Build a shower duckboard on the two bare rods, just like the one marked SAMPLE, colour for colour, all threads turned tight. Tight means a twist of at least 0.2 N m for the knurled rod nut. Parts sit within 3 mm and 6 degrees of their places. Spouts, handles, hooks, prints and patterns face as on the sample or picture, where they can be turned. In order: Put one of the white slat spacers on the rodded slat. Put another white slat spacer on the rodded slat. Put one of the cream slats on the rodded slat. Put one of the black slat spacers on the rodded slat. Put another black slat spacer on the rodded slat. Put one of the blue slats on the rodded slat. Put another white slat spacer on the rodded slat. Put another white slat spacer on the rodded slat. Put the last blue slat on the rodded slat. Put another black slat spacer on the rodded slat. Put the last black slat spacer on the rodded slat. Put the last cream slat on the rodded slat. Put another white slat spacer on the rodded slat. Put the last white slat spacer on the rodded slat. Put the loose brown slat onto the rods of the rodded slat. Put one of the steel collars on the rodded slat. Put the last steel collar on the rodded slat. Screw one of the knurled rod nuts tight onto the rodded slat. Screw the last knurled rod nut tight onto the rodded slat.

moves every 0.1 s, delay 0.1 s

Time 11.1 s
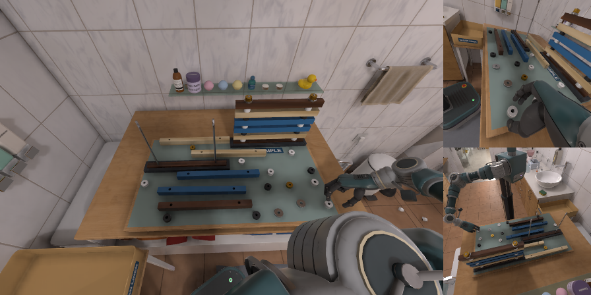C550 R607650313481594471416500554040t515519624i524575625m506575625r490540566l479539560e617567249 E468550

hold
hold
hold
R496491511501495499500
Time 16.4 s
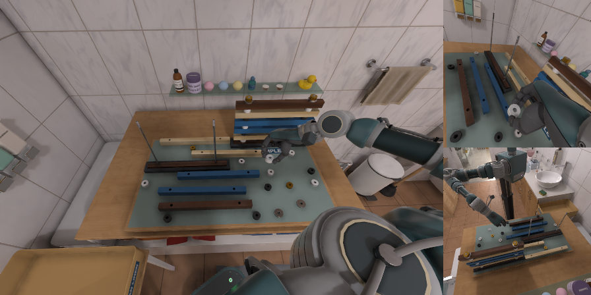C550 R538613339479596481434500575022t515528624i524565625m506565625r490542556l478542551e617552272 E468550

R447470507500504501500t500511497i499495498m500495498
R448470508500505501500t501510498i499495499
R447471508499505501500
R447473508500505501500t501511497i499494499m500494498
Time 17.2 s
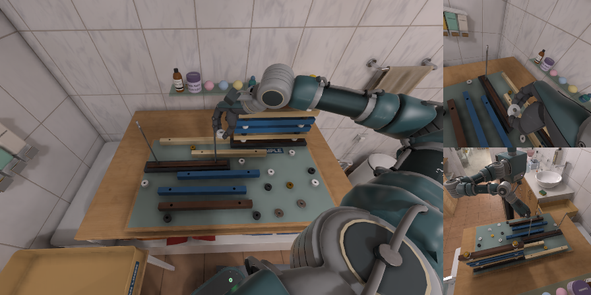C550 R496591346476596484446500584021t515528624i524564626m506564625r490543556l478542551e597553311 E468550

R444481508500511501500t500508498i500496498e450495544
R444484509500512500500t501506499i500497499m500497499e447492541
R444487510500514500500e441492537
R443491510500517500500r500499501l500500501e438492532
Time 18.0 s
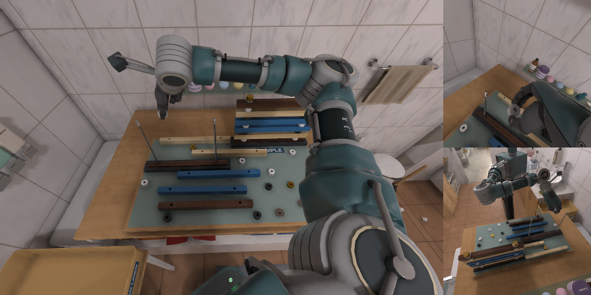C550 R450580356471596496486500599022t515527624i524564625m506565625r490542557l478542552e546547337 E468550

R458506508501515500500t501511498i499494499m500494498l501500499
R472508505501511500500t501513497i499493498m500494497
R487506501t501511497i499494498m500495498
R496502499t500508499i499496499m500496499
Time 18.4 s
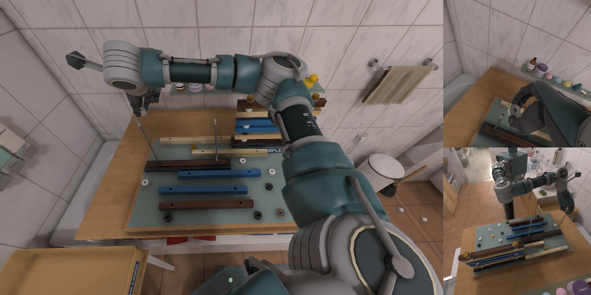C550 R435583360471596502506500600021t515528624i524564625m506564625r490543556l479542551e530547338 E468550

Rt500507498i499497499m500497499
hold
Rt500506499i500497499l500500501
Rr499500501
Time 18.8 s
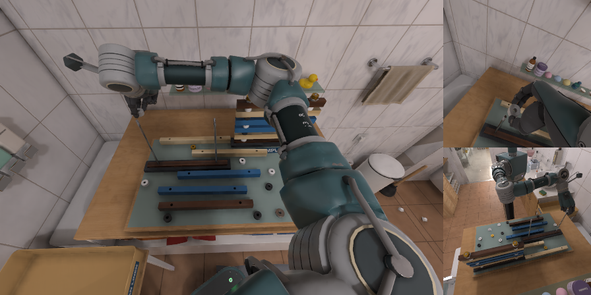C550 R434583360471596502506500600022t515527624i523564625m506564625r490543556l479542551e529547338 E468550

Rt501509498i500496499
R500499497t501509498r500500499
Rt501508498i499497499r500500499l500500499
Rt500507499
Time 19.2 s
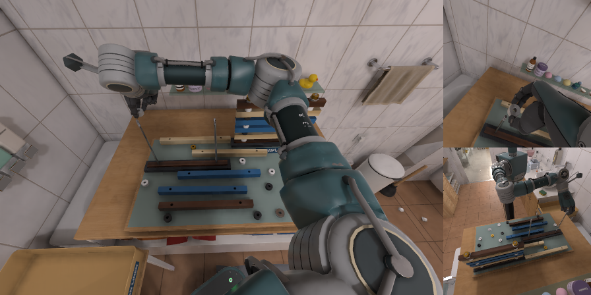C550 R434583360471596502506500600022t515528624i524564625m506565625r490543557l478542552e529547338 E468550

Rl501500500
Rr500500501
R498500497500500499500t501506498
R494502493i500497500m500497499l500500501
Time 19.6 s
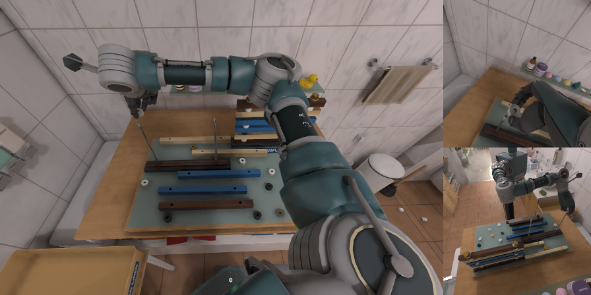C550 R434583360471596502506500600022t515527625i523564625m506564625r490543557l479542552e529547338 E468550

R491503491500500498500t501505499i500498500r500499501l500499501
R492504492t500507499i500497500
R494504495i499496499m500496499e494499500
R498504497r500501499l500501499
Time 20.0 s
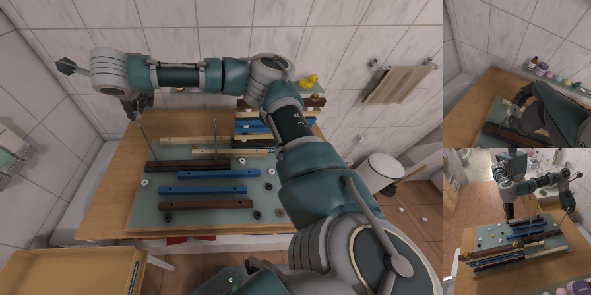C550 R432585357473596502506500600022t515527625i524564626m506565625r490542558l478541553e526547338 E468550

R500504498t500506499i499497499m500497499l500501500
R501506498t500504499i500498499m500498499r500500501l501500501
R500506499
R499509498r500499502l501499502
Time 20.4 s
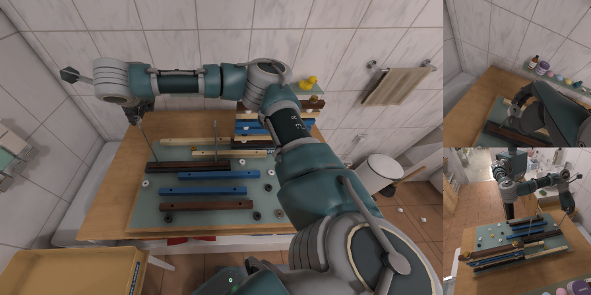C550 R431589357473596502506500600022t515527625i524564625m506564625r490542558l478541553e526550338 E468550

R499516498
R499526498t501506498
R500537498t501507498m500497499l500500499e499517500
R500545498i499497500r500500499e501519500
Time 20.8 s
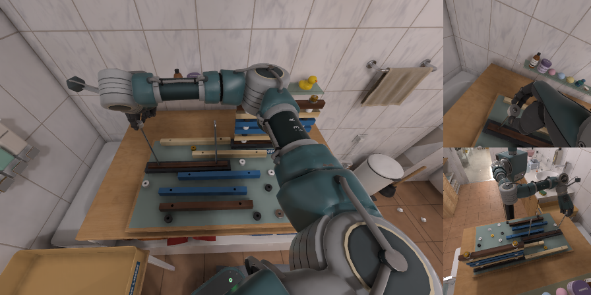C550 R431597357473596502506500600022t515527624i524564625m506565625r490542560l479540554e526555338 E468550

R500549499500500500500t501510498i499495499m500495498r500501498l500501498
R500551499t500511498m500494498r500501498
R500552498i499494498r500501498l500501498
R500552498t500509498i499495498m500495498e496525496
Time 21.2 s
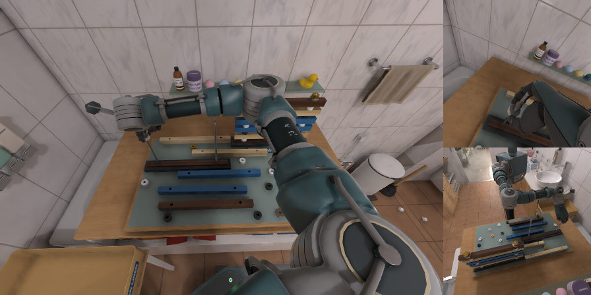C550 R431615357473596501506500600021t515528624i524564625m506564625r490542558l478541552e525563337 E468550

R499551498500500500500t501508498i499496499r499501498e495523495
R500551498i499497499m500496499e494524494
R500550497t501507498m500497499e495525494
R500545498r500499501e495522494
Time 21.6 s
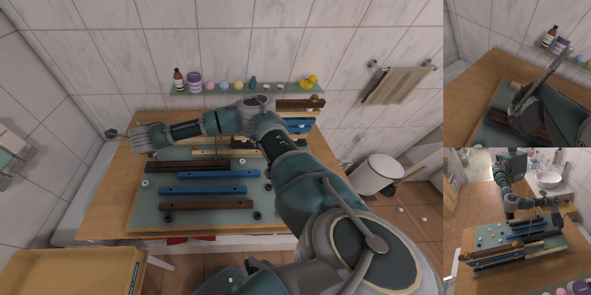C550 R431638357473596501506500600022t516528624i523564625m506564625r490543556l478542551e523574335 E468550

R500536498t500508498i500496499m500496498
R500524498i500495499m500495498
R500513498t500510498r500501500
Ri499495499r500501499
